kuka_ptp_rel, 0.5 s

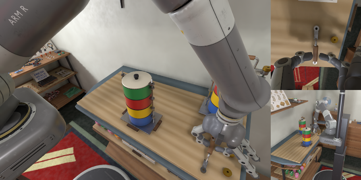R joints 45 55 -5 89 -4 42 25, 456 -453 75, 0 0 -100, 0 -100 0, 18, tips 0 -22 158, 30 125 157, 0 20 160, -30 125 157. Torso joints 865. Base. Camera 115 -411 582, 58 52 -62, 60 -79 -11

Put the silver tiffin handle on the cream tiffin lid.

PTP_REL {A1 0.02, A2 0.47, A3 0.03, A4 -0.20, A5 0.12, A6 -0.30, A7 0.06}
GRIP(4.7)
SET_thumb({thumb_x 0.0, thumb_y 3.8, thumb_z 0.2})
SET_middle({middle_x 0.0, middle_y -5.6, middle_z 0.0})
SET_ring({ring_x 0.0, ring_y -0.9, ring_z 1.1})
